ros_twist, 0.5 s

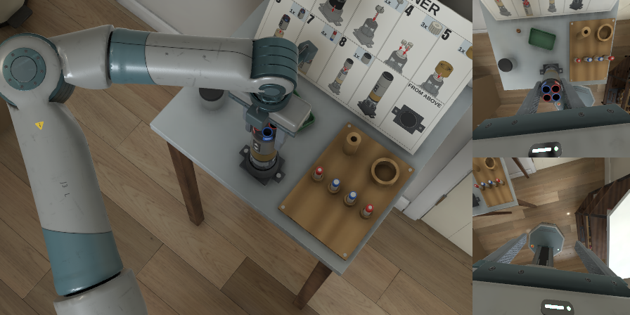R 398 -21 330, 0 0 -100, 0 -100 0, 128. L 459 474 162, 0 0 -100, 42 -91 0, 51. Camera 202 125 1253, 16 29 -94, 87 -50 -1

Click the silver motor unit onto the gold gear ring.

right_twist: {linear: {x: -0.001, y: 0.000, z: 0.000}, angular: {x: 0.00, y: 0.00, z: 0.00}}
right_gripper: {position: 0.128}
left_twist: {linear: {x: 0.000, y: 0.001, z: -0.015}, angular: {x: 0.00, y: -0.01, z: 0.00}}
left_gripper: {position: 0.039}
